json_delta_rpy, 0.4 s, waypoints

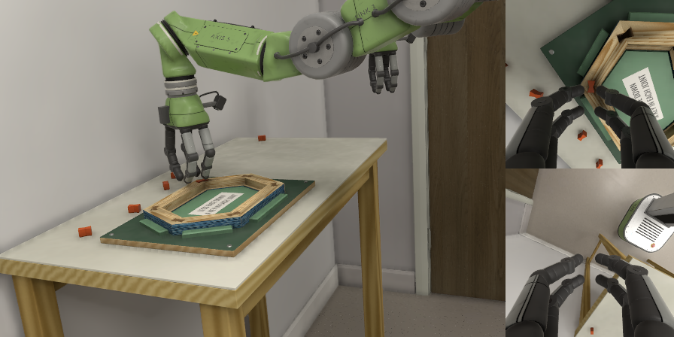R 300 -510 111, 0 0 -100, -47 88 0, 17, tips 18 -17 147, 18 16 147, -18 16 146, -18 -17 147. L 520 131 51, 0 0 -100, -87 50 0, 16, tips 18 16 146, 18 -16 146, -18 -16 146, -18 16 147. Base. Camera -62 1024 326, 44 -86 -25, -90 -43 -9

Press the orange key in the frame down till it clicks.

{"right": {"position": {"x": 0.5, "y": 0.3, "z": 0.0}, "rotation": {"roll": 0.0, "pitch": 0.2, "yaw": 0.0}, "thumb": {"thumb_x": 0.0, "thumb_y": 0.4, "thumb_z": -0.3}, "index": {"index_x": 0.0, "index_y": 0.3, "index_z": 0.1}, "middle": {"middle_x": 0.0, "middle_y": 0.5, "middle_z": 0.6}, "ring": {"ring_x": 0.0, "ring_y": 0.1, "ring_z": 0.3}}, "left": {"position": {"x": 12.4, "y": -7.4, "z": -2.0}, "thumb": {"thumb_x": 0.0, "thumb_y": 0.1, "thumb_z": 0.0}, "index": {"index_x": 0.0, "index_y": 0.6, "index_z": 0.0}, "middle": {"middle_x": 0.0, "middle_y": -0.4, "middle_z": 0.1}, "ring": {"ring_x": 0.0, "ring_y": 0.1, "ring_z": -0.1}}, "base": {"forward": -0.1, "left": -0.3, "turn_left": 0.0}}
